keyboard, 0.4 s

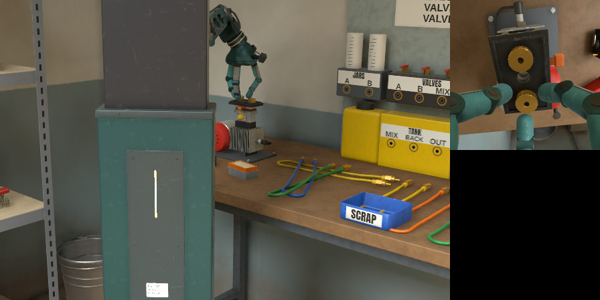R 53 312 1973, 0 100 0, -98 0 -21, 31, tips 0 -24 152, 21 12 152, -21 12 152. Base. Camera 505, 0 24 97, 100 -1 0

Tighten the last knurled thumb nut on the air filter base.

> d6 f1 w15 x1
